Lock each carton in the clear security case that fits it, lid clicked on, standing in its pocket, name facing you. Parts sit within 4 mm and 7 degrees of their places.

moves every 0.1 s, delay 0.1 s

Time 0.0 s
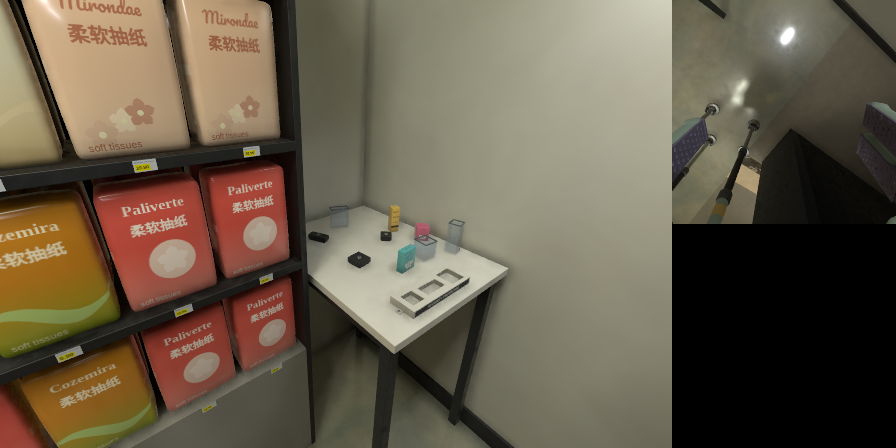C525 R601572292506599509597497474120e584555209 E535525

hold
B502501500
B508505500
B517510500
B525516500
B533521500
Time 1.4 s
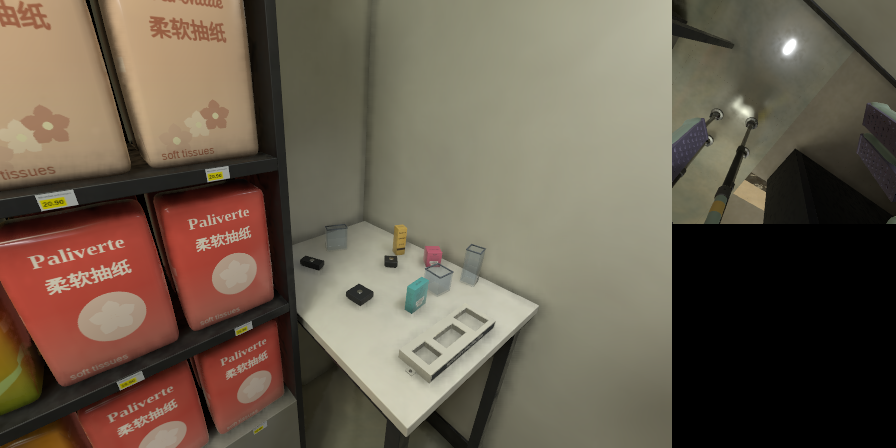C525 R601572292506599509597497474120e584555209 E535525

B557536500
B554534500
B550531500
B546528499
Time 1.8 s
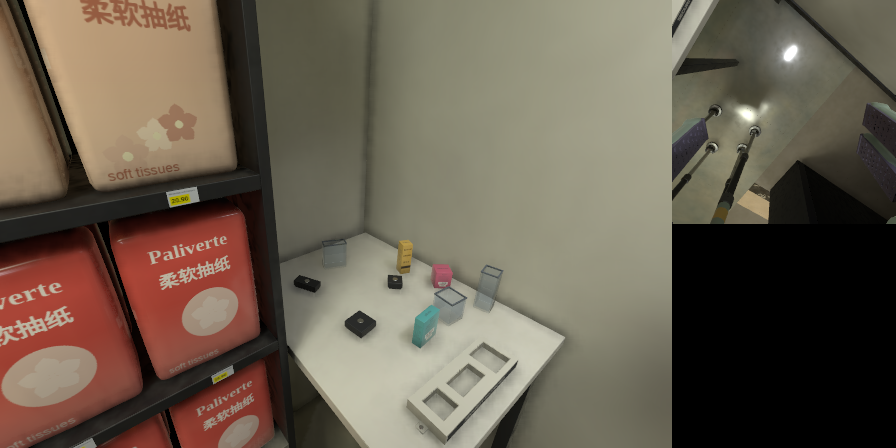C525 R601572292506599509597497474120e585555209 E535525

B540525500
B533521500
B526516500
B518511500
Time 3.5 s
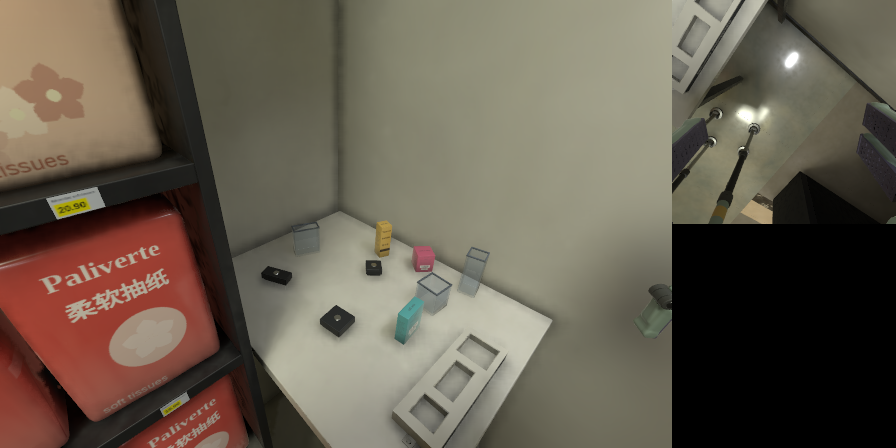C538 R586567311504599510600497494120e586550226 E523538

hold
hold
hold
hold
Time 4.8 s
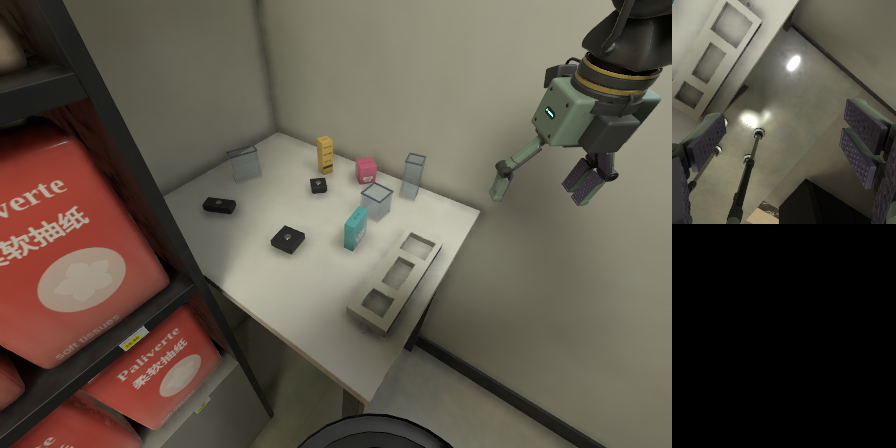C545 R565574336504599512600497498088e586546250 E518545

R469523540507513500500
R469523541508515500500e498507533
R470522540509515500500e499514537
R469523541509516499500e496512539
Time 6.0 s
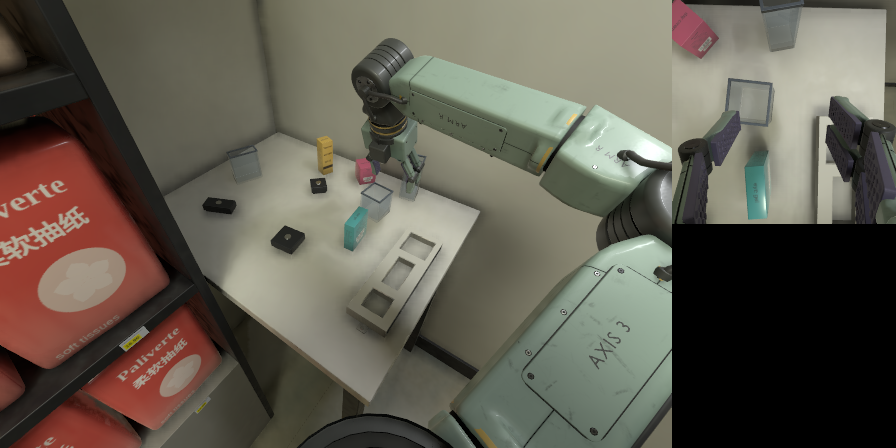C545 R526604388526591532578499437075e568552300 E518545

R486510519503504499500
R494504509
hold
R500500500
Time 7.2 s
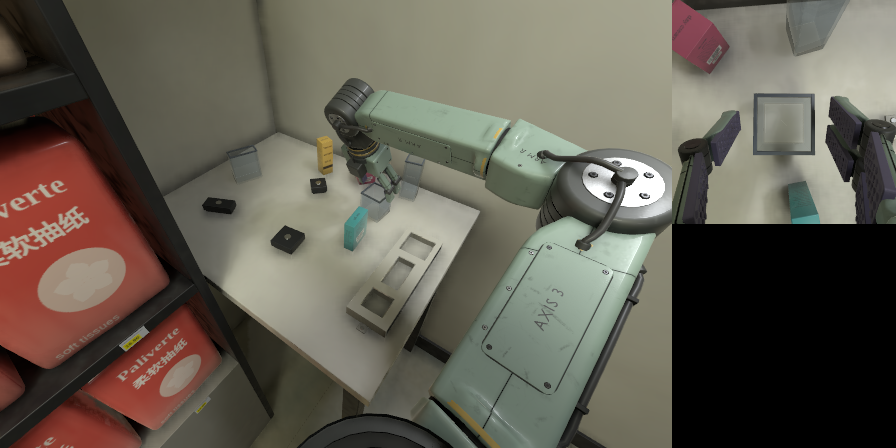C545 R524619393529590533575499434075e566559306 E518545

R500508500
hold
hold
R500500500
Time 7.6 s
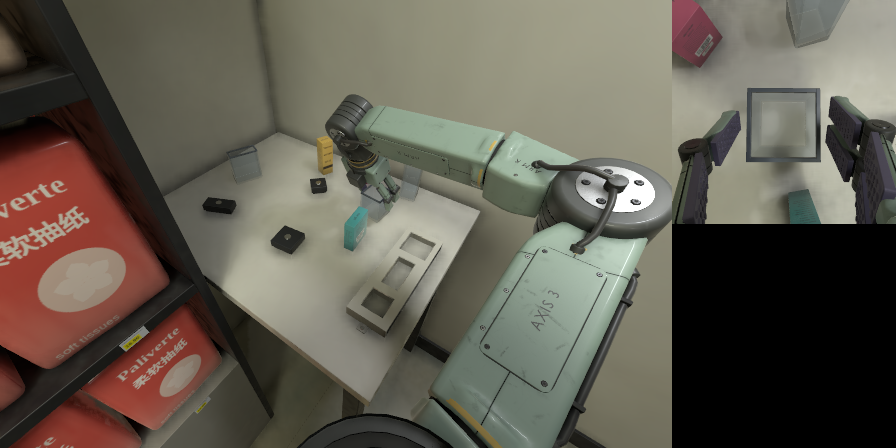C545 R524622393529590533575500434075e566560306 E518545

R500500500500500500478
hold
hold
hold
hold
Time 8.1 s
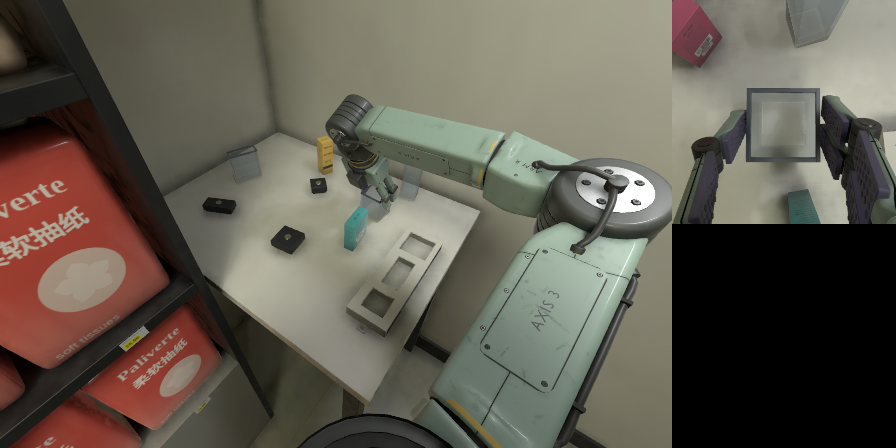C545 R524622393529590533575500434057e566560306 E518545

hold
R500498500
R501490498500500500495
R504481494
R512479481500498500500
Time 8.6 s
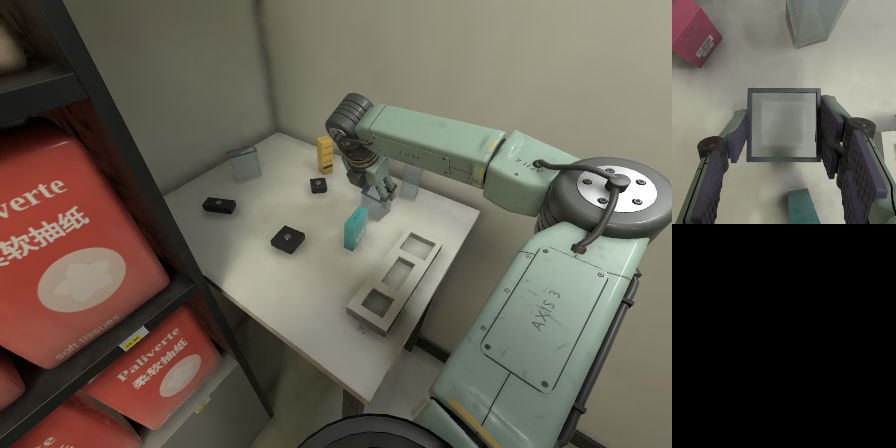C545 R524619393529590533575500434057e567558304 E518545

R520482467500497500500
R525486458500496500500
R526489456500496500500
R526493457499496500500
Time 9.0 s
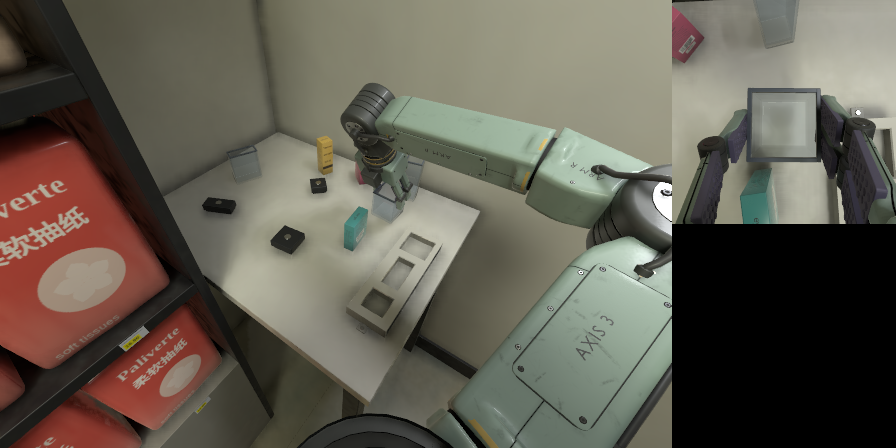C545 R532612379528589535578500438057e578554288 E518545

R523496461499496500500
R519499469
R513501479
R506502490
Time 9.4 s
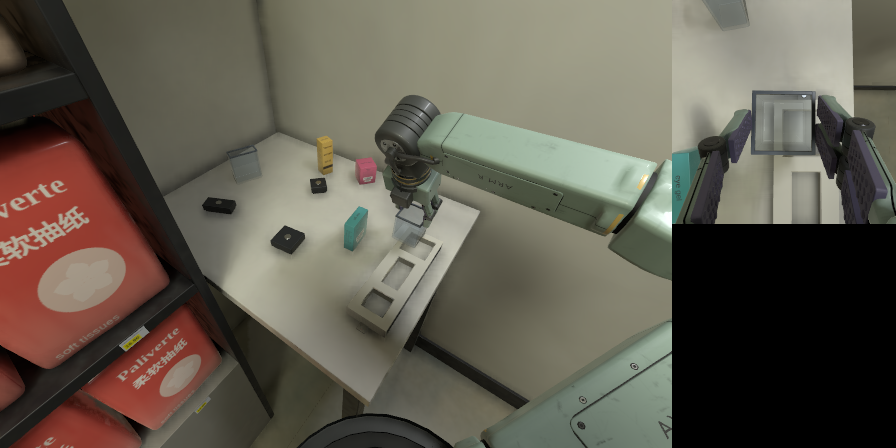C545 R541610364526589536581500441052e584553273 E518545

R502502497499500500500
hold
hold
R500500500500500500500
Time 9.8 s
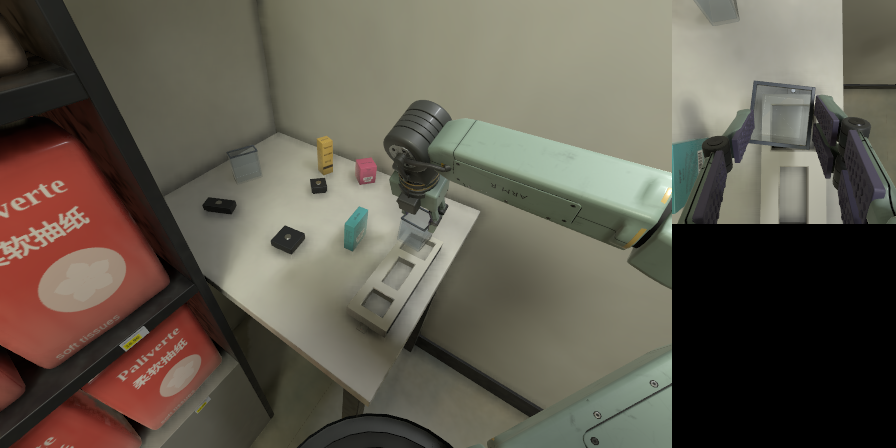C545 R542611363526589536581500441052e585553272 E518545

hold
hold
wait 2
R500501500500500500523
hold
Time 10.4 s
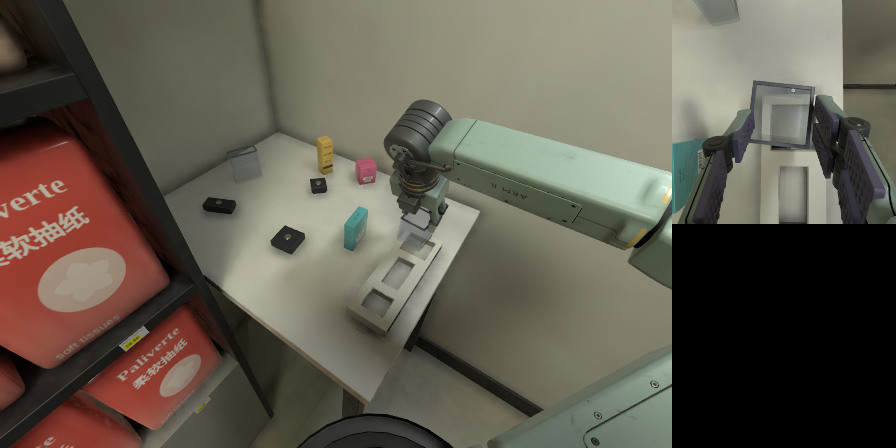C545 R542610362526589536581500441052e585553272 E518545

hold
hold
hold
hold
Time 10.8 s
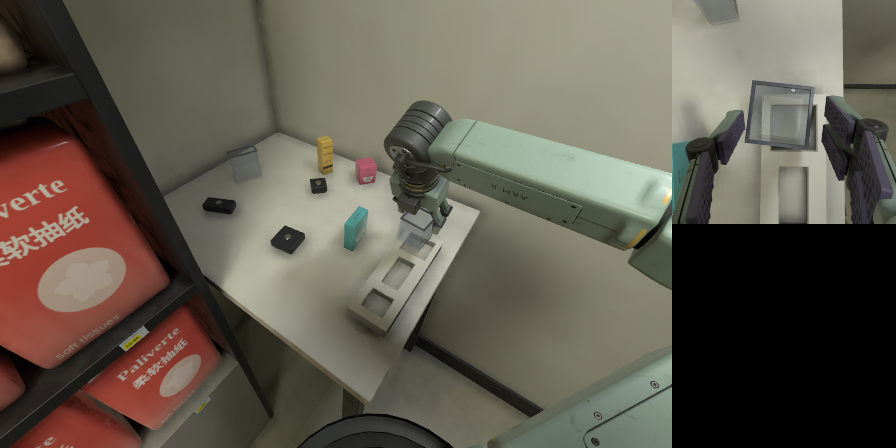C545 R542611362526589536581500441075e585554272 E518545

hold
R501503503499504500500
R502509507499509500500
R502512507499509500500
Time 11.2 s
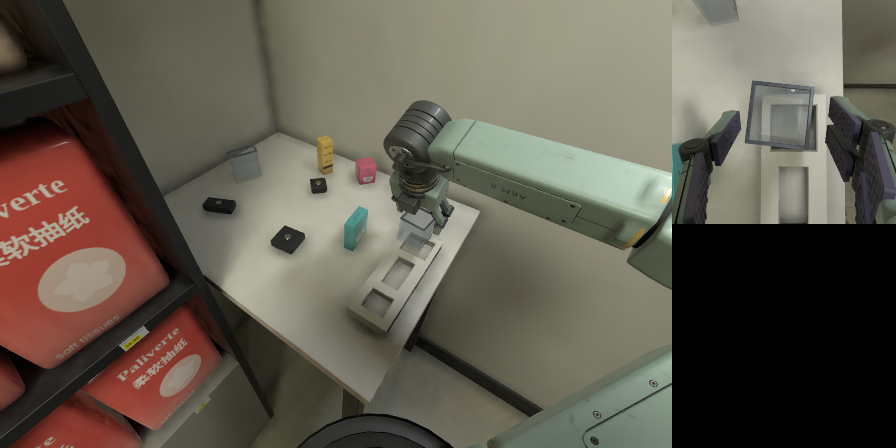C545 R542612363527590535579500438075e584553274 E518545

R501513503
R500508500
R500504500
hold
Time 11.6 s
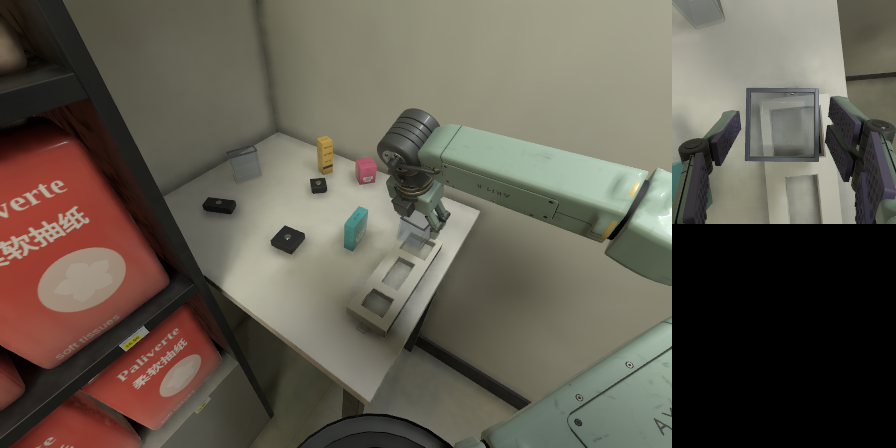C545 R543616365529590532575500434075e584555276 E518545

hold
R500499500500500500478
hold
hold
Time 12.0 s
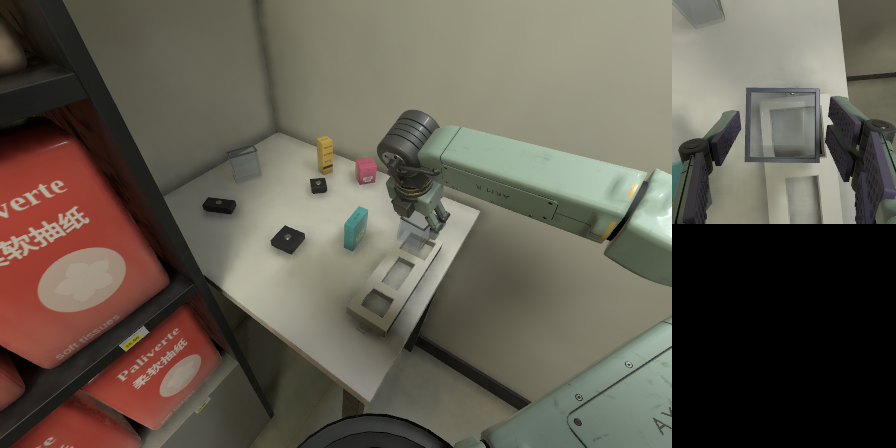C545 R543616365529590532575500434071e584555276 E518545

hold
hold
hold
hold
R500495498500498500495
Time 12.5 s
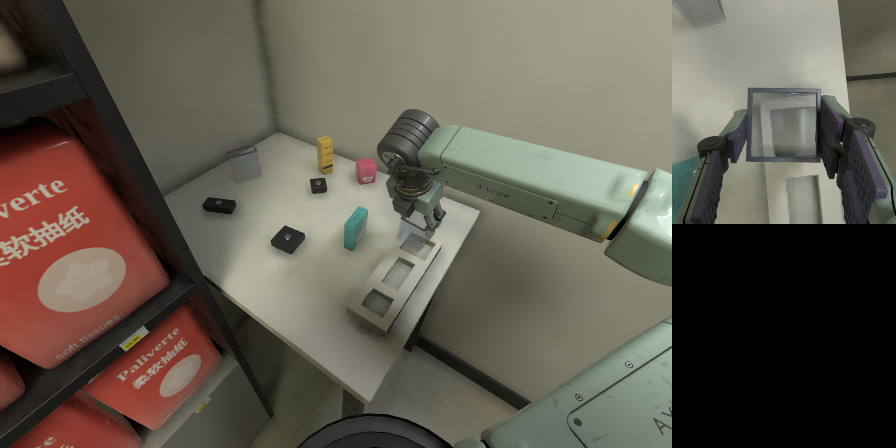C545 R543616365529590532575500434057e584555276 E518545

R501487494500496500500
R502487490500494500500
R503492486500493500500
R502498489500495500500
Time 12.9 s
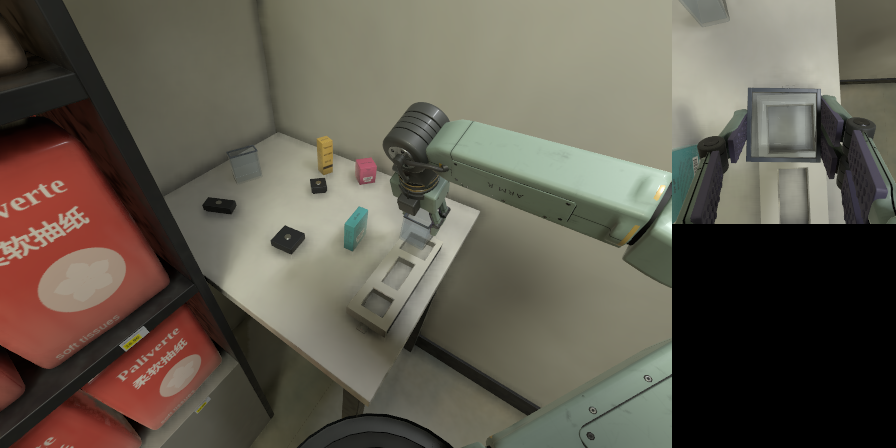C545 R544612360526590535580500441057e585553270 E518545

R501500495
hold
hold
R500507500
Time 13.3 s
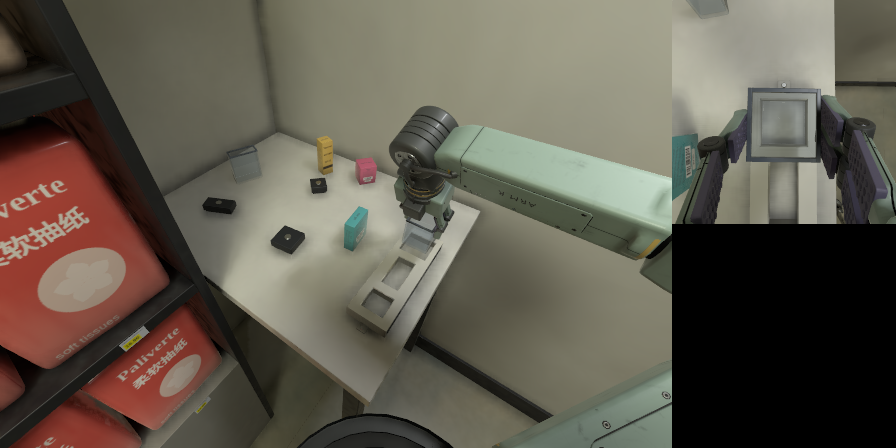C545 R544612359526590535581500441057e586554269 E518545

R501513500500499500500
R501514500
R500512500
R500512500
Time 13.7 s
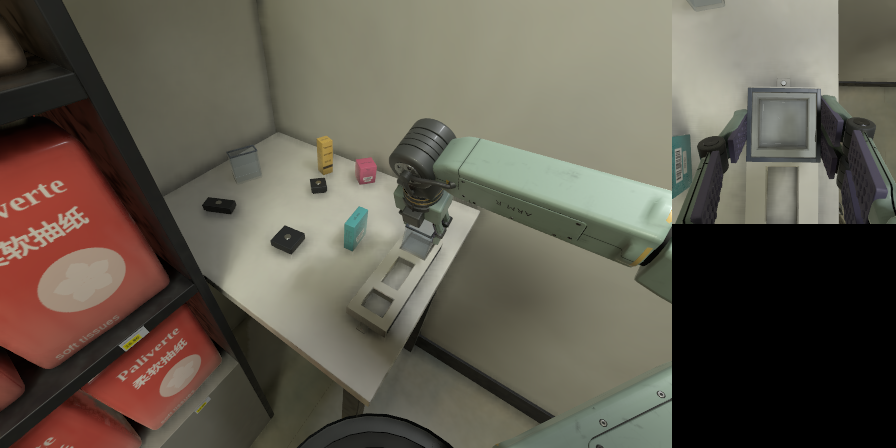C545 R544617359526590535581500442057e587556269 E518545

R500511500
R500507500
hold
hold
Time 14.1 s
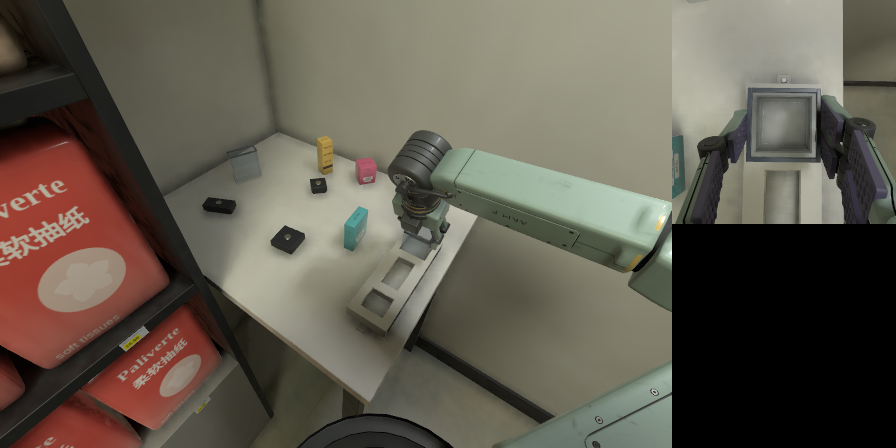C545 R544620360526590536581500442057e587557270 E518545

R500501500500500500510
R500501500500500500508
hold
hold
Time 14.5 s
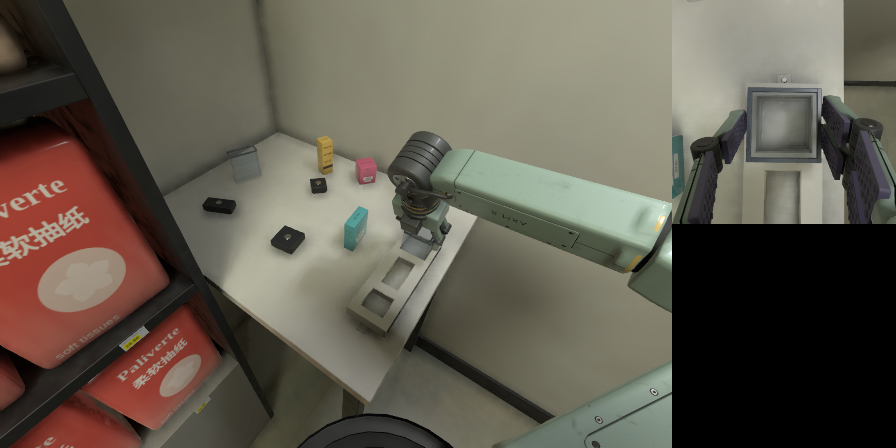C545 R544620360526590536581500442065e587557270 E518545

R500494500
R500483500
R497473507499498500500
R491470518499495501500
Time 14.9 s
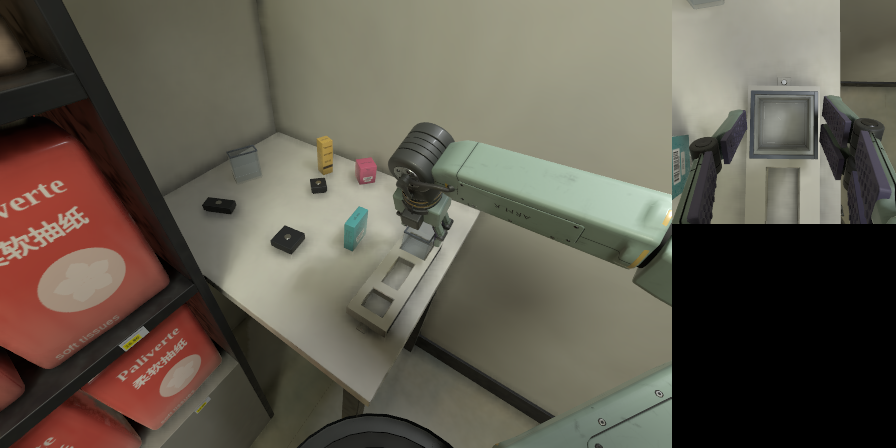C545 R543612362525590535583499444065e586555270 E518545

R484476532499490501500
R479487541498486501500
R477495546498483501500
R478499546498482501500
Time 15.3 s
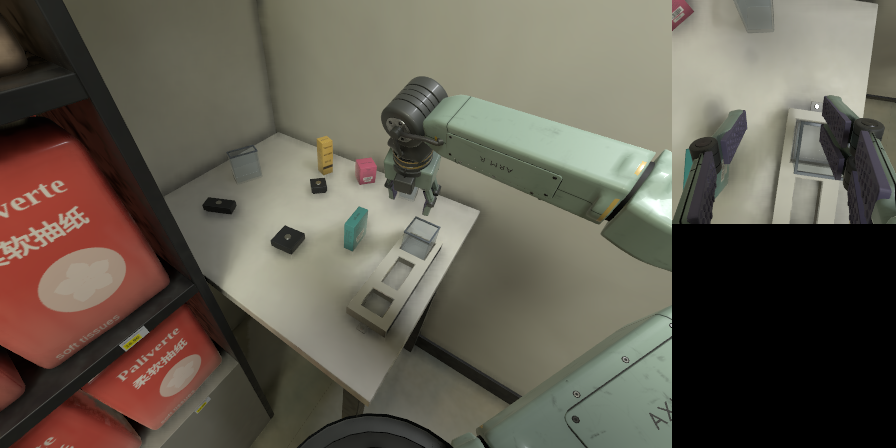C545 R535607379516592537592499462065e581554283 E518545

R479500545498482501500
R481501543499482501500
R484502543499481500500
R487503544498481500500
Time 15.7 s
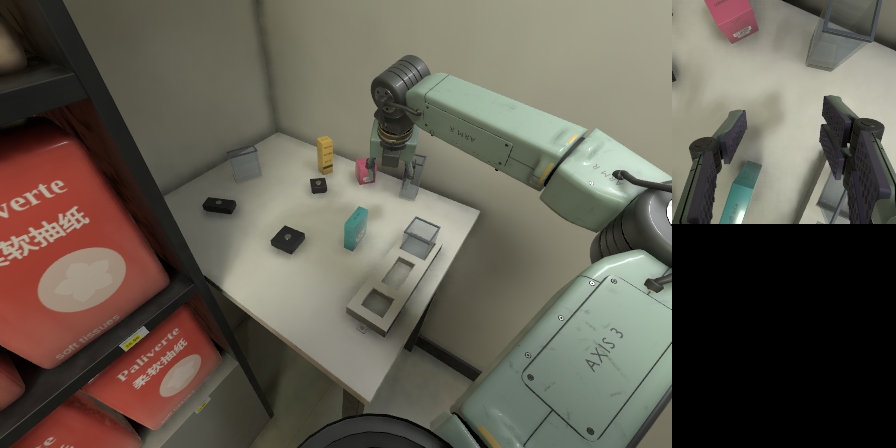C545 R528607395506593537599499484065e573559297 E518545

R488505546498481500500
R489507549499482500500
R491509549499483500500
R492510549499484500500
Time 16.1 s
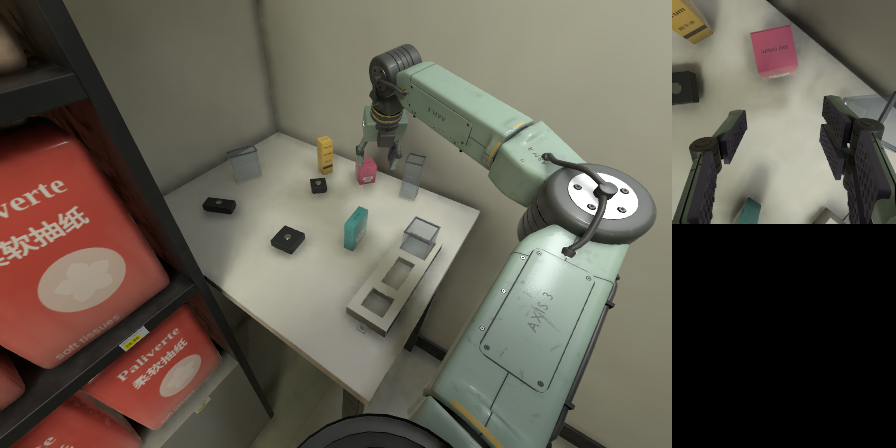C545 R523609415496594533599500511065e561565312 E518545

R493511542499487500500
R494508531500492500500
R497505518501496499500
hold
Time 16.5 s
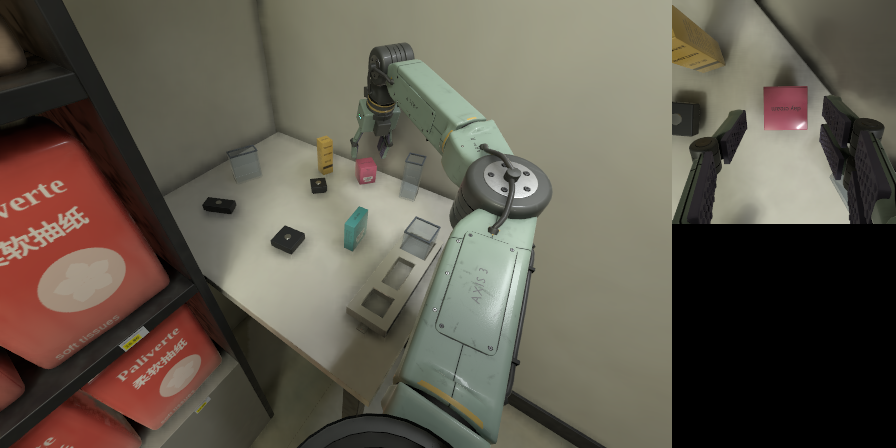C545 R521613428492595531597500524065e547569323 E518545

hold
hold
R500500500500500500500
R500501500500500500496
R500507501
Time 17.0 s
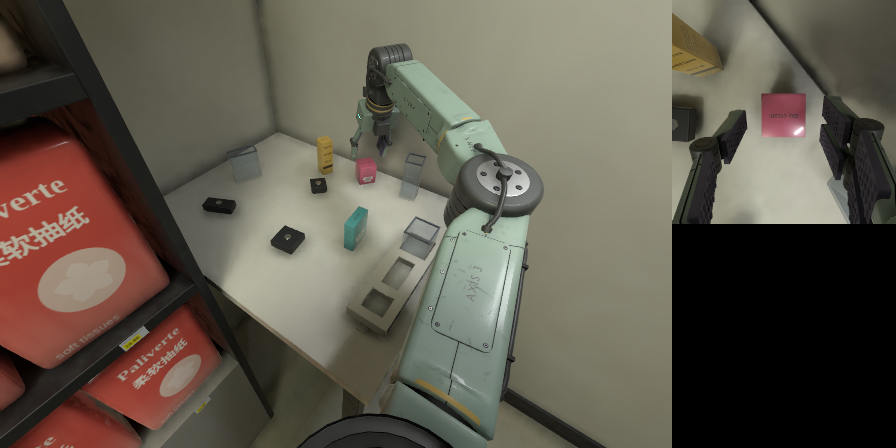C545 R521613428492595531597500524065e547569323 E518545

R501514501
R500519501
R500519500
R500514500
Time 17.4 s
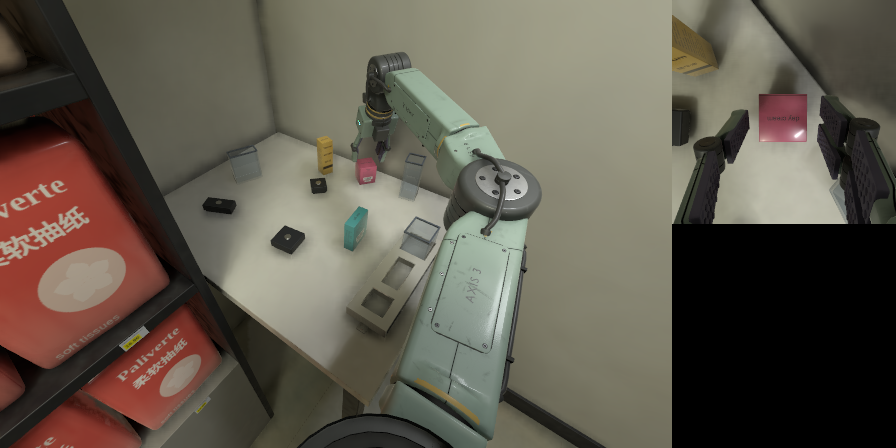C545 R521619429492595531597500524061e548572323 E518545

R501510500
R501506500
hold
hold
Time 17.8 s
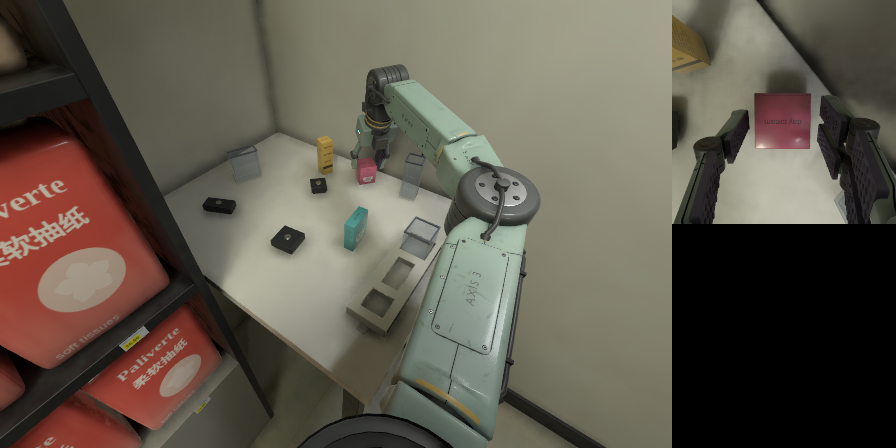C545 R521623429492595532597500524061e549573322 E518545

hold
R500500500500500500482
hold
hold
hold
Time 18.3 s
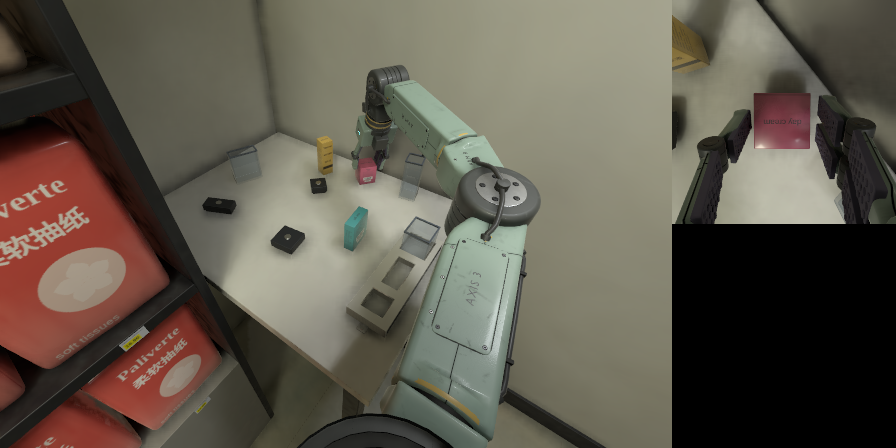C545 R521623429492595532597500524050e549573323 E518545

hold
R500500500
R500494499500502500500
R500484497500505500496
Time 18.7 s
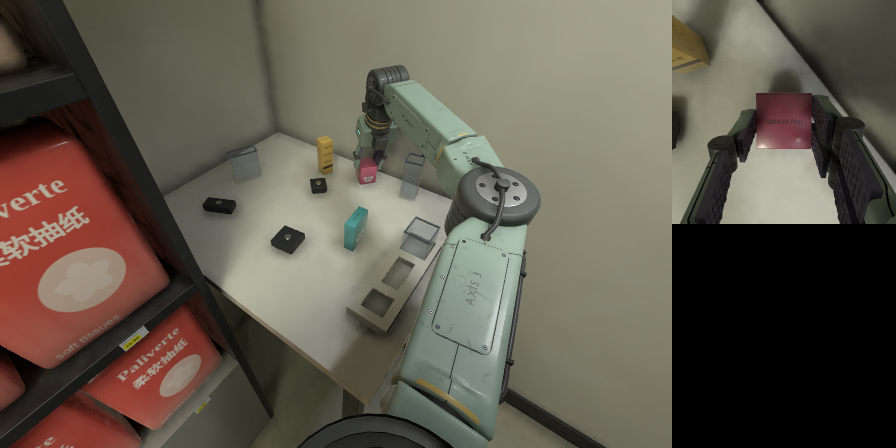C545 R521622429493595532597500523046e549573322 E518545

R500475491500511500500
R501472481500520500500
R501475475500526500500
R501480473500528500500
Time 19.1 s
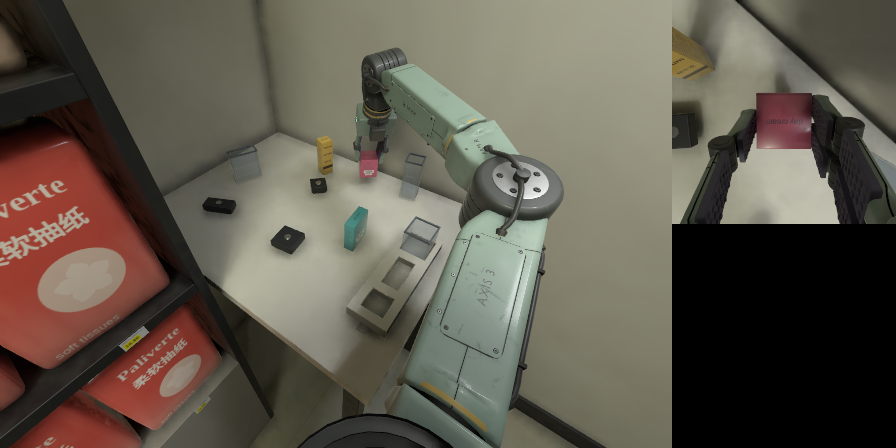C545 R521612422501594533600500498046e553565318 E518545

R502484474499528500500
R503486475499529501500
R504488475499529501500
R504490475499529500500
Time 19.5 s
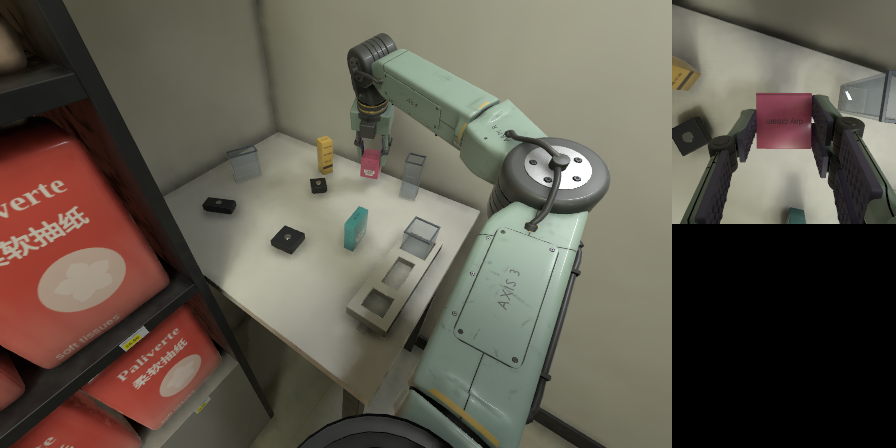C545 R522605410515595529588500453046e556557314 E518545

R505492476499529500500e501490495
R506493477500529500500
R507493477500528500500
R507493476499529500500
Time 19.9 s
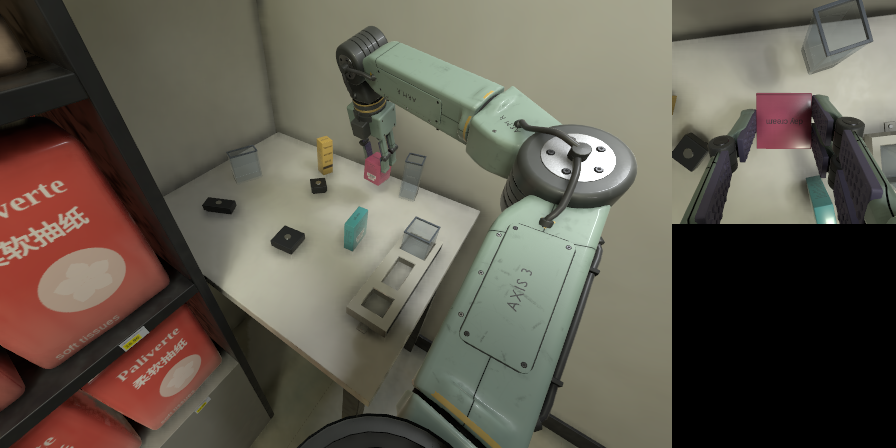C545 R525602400525595520561500421046e557553311 E518545

R508495477499529500500
R508496477499529500500
R509496477500529500500
R509496476500529500500
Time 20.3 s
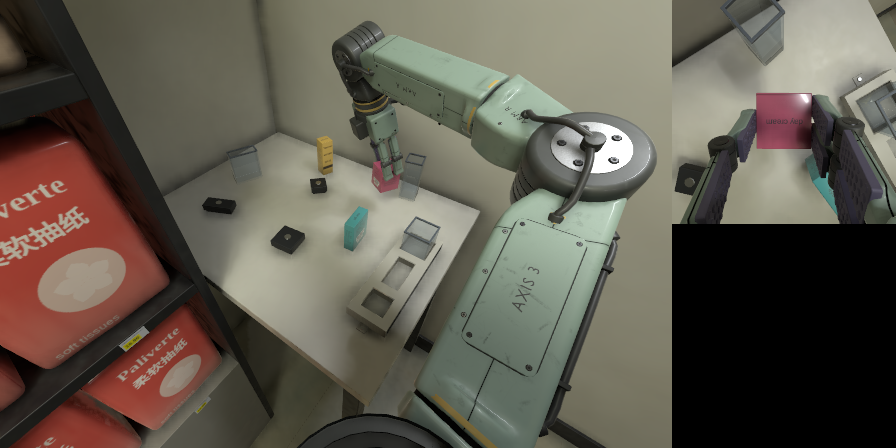C545 R528601391531595509528500404046e557549309 E518545

R509496476499528500500
R509497475499528500500
R510497475500528500500
R511497473500529500500
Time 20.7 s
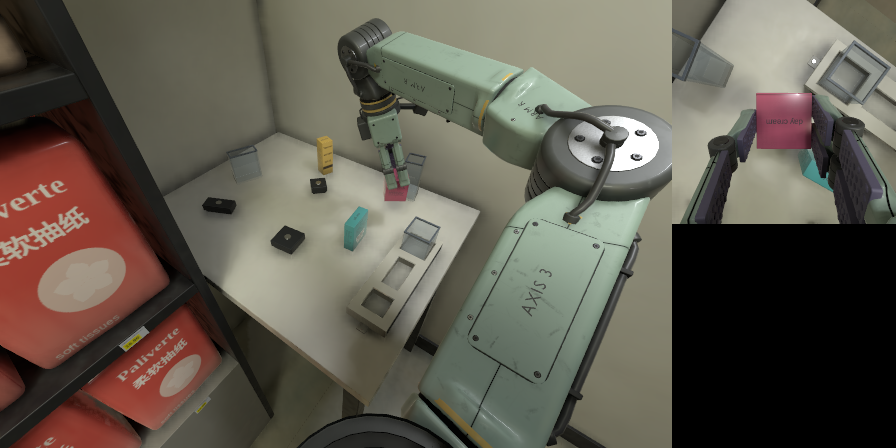C545 R532599381532595496488500401046e559547306 E518545

R511497471499529500500
R512497469499528500500
R512498471499525500500
R509500477500519500500
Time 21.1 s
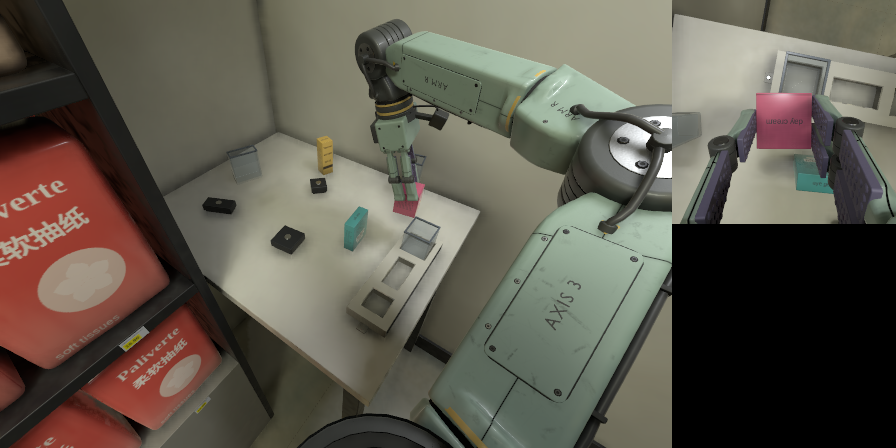C545 R537598368528595483450500414046e564544300 E518545

R506501485500512500500
hold
hold
hold
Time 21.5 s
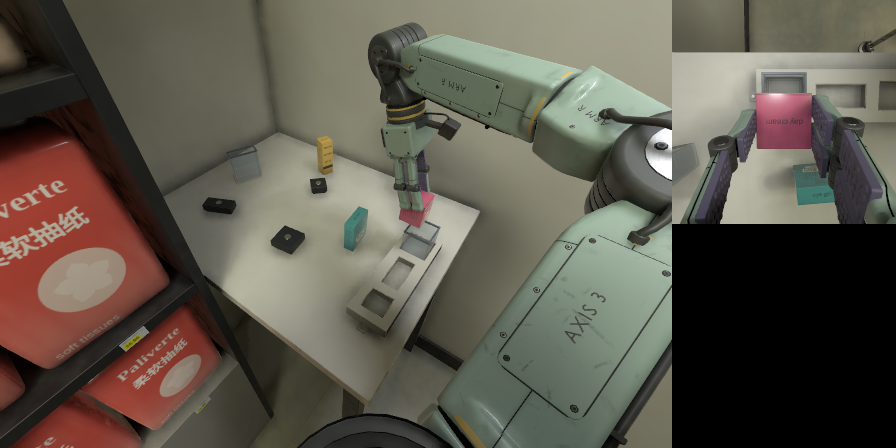C545 R539599364526595481441500419046e566543297 E518545

R500500500
R501500499
R507501494
R513503490e512503487
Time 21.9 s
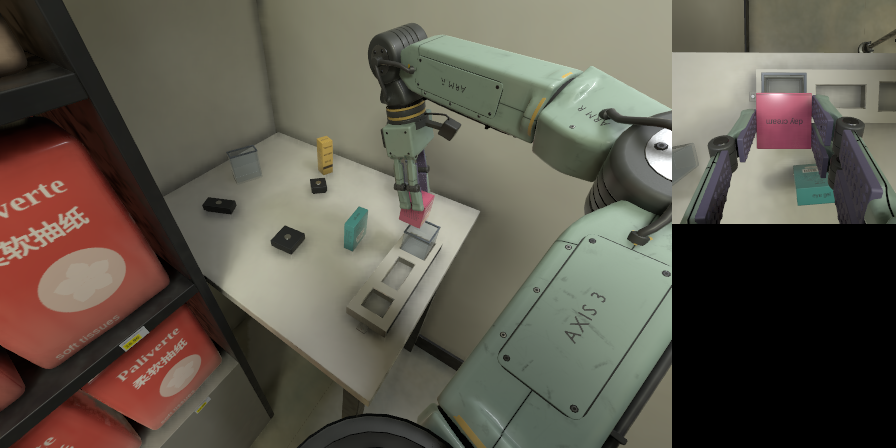C545 R540599363526595481441500419046e567543296 E518545

R513506490
R508510494
R502511498
R500512500
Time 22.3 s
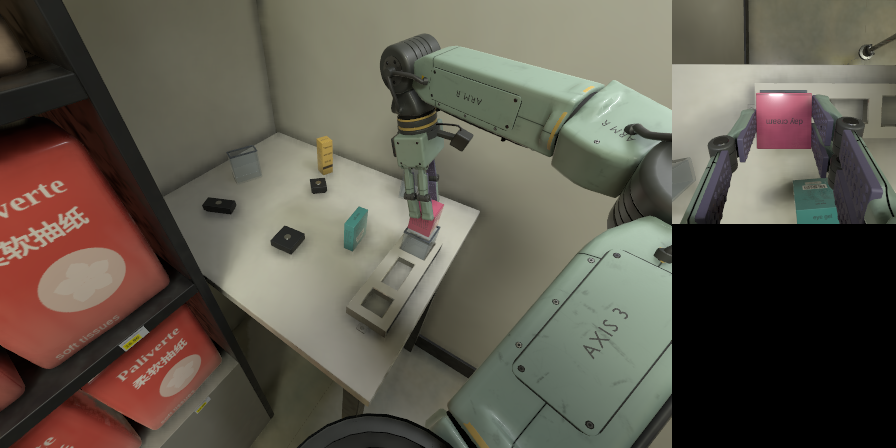C545 R543603361526595481441500419046e570545293 E518545

R500516500
R500520500
R500520500
R500517500
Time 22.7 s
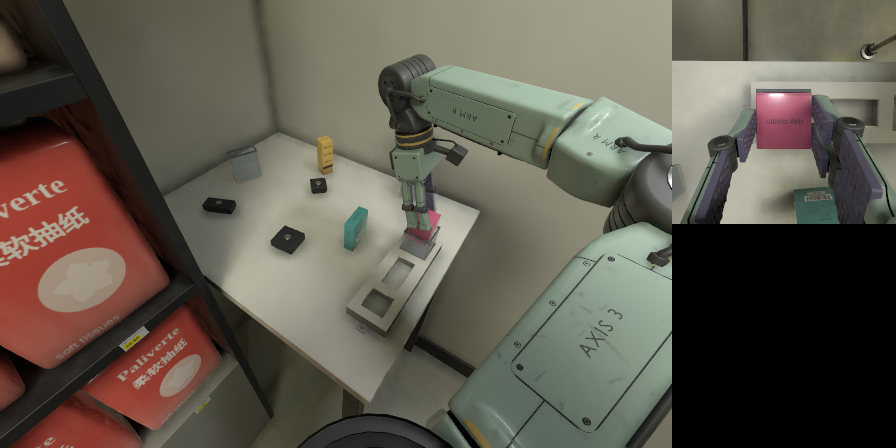C545 R543611361526595481441500419046e571548294 E518545

R500511500
hold
hold
hold
R500499500500500500510
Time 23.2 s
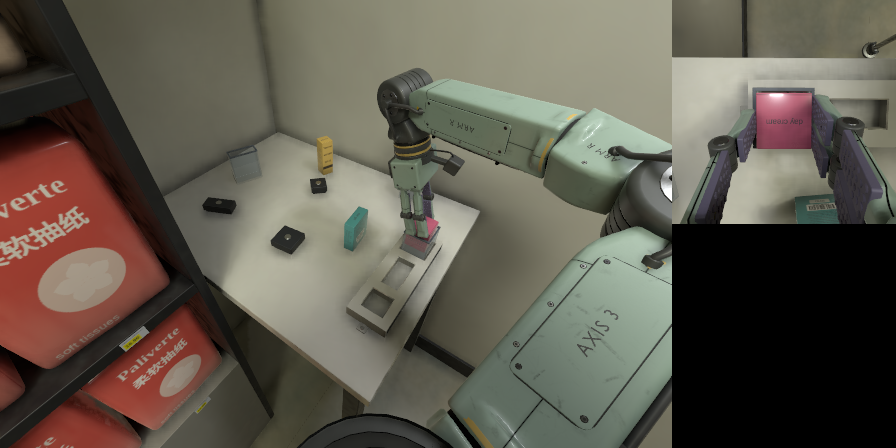C545 R543613361526595481441500419046e572550294 E518545

hold
hold
hold
hold
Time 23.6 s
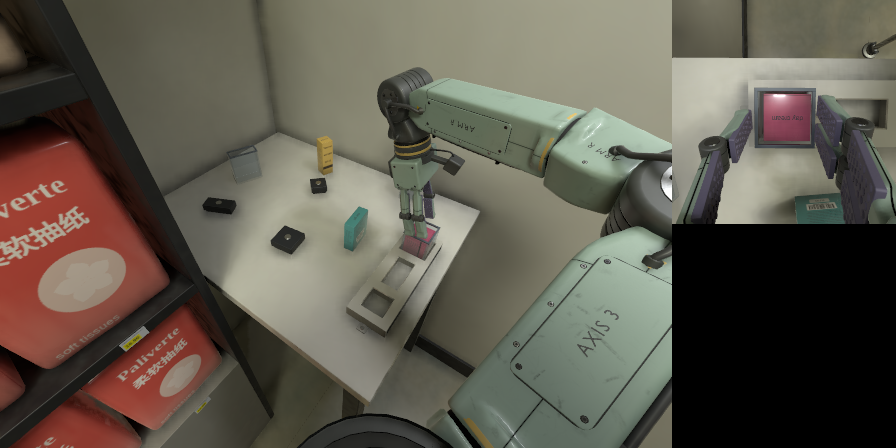C545 R543613361526595481441500419056e572550294 E518545

R500500500500500500492
hold
hold
hold
hold
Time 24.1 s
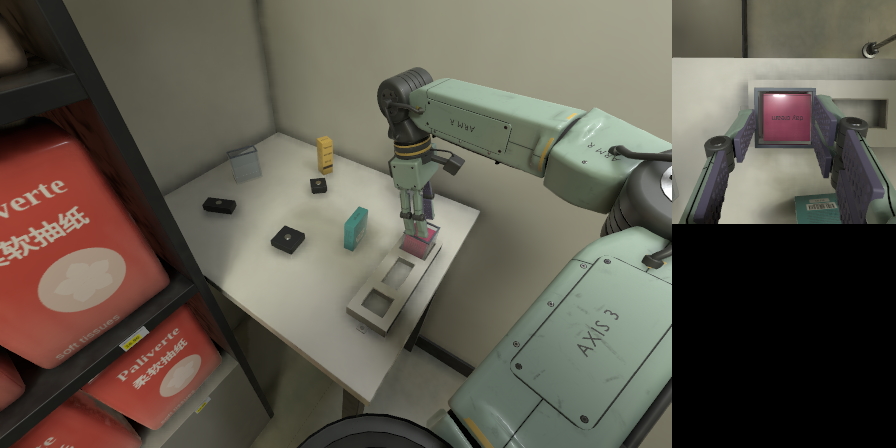C545 R543613361526595481441500419048e572550294 E518545

R495492501500498500527
R488485504500495500500
R474486509500487500500
R461493513499478499500
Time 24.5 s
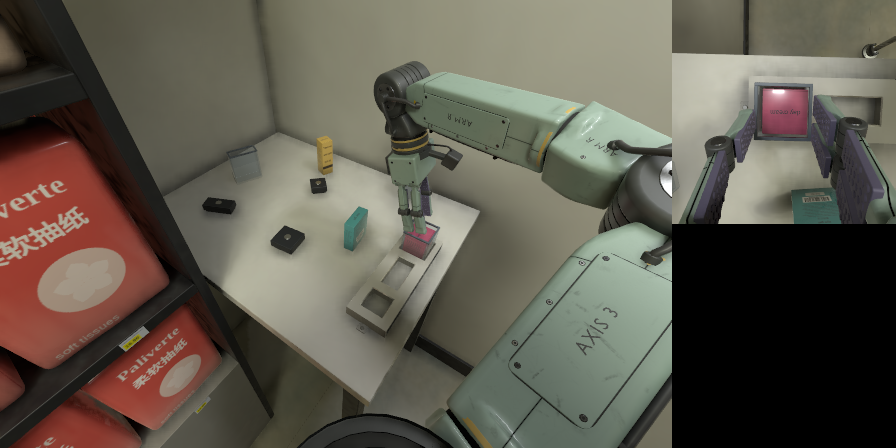C545 R538609363528595483449500414059e569548296 E518545

R454498515499472498500
R453500515500468498500
R454502513500466499500e482504520
R455503509500466499500
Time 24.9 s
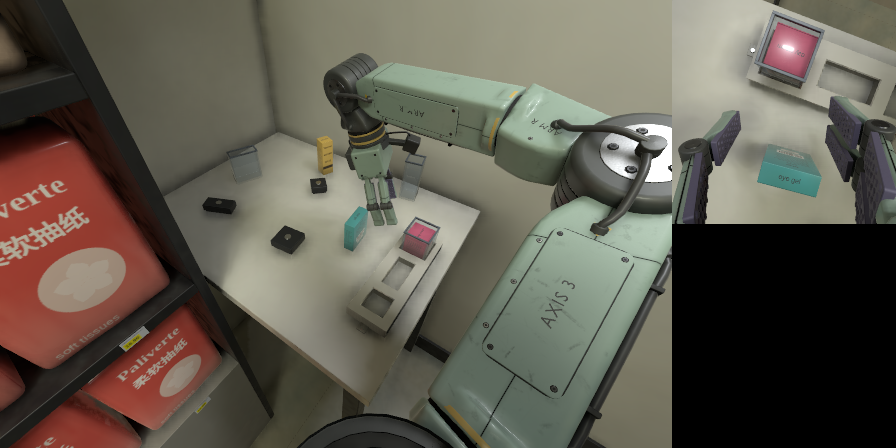C545 R518608369535594496491499400075e560548306 E518545

R457505506501467498500
R457506503501466498500
R457507500501467499500
R456509497501466499500
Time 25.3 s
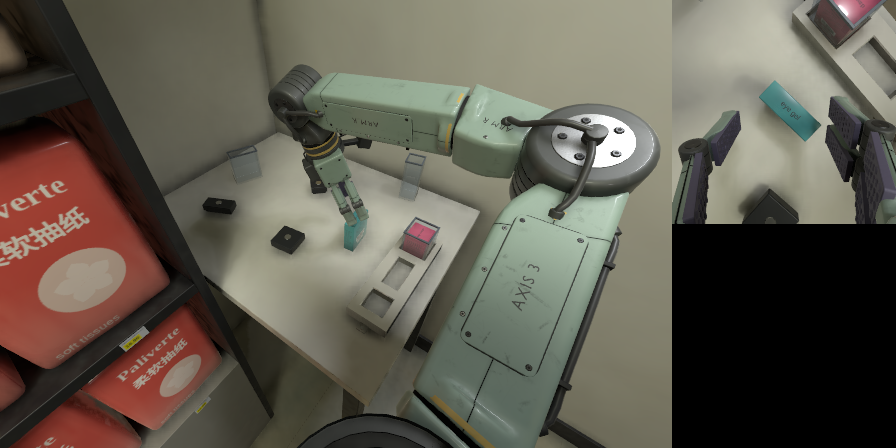C545 R500611370535593515540500408075e554548311 E518545

R456511494501467499500
R453512491501467499500
R456514491501470500500
R459515492501474500500
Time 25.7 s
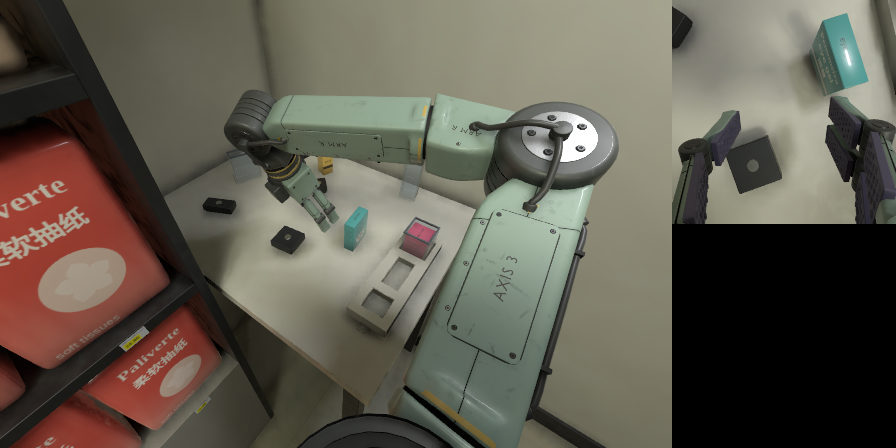C545 R483615368527592529574500433075e549550316 E518545

R469514495501482500500
R480511498500489500500
R491507499
hold
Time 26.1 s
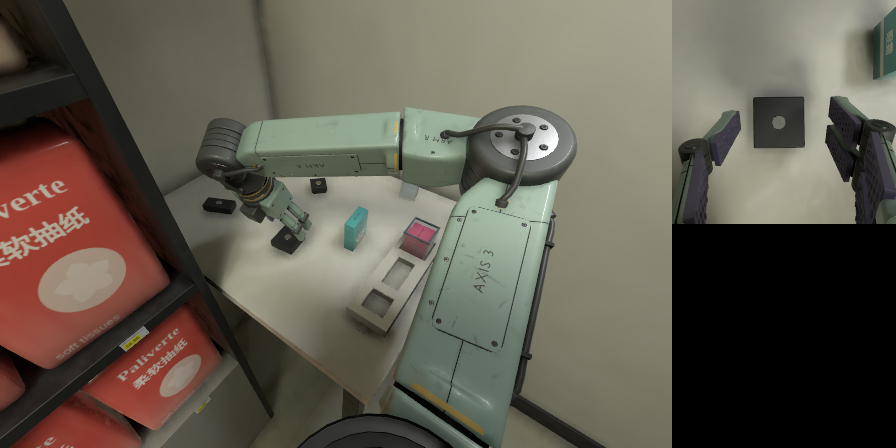C545 R472620366520591535588500452075e545553319 E518545

hold
hold
R500507500
R499515501
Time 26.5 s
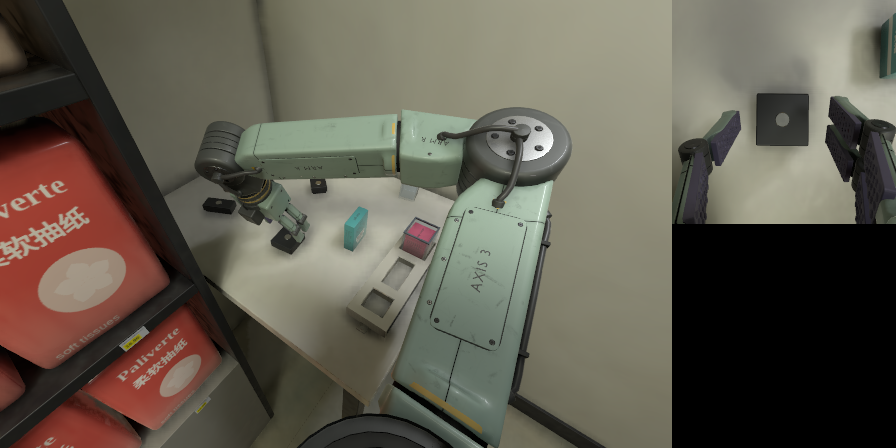C545 R471621366520591535588500452075e545553319 E518545

R499520501
R500520500
R500516500
R500511500
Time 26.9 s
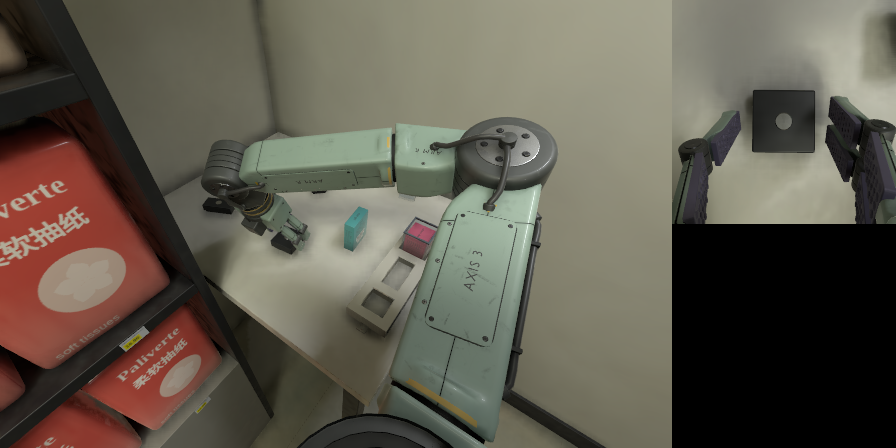C545 R471629366520591535588500452075e545557321 E518545

R500505500
hold
hold
R500500500500501500477
hold
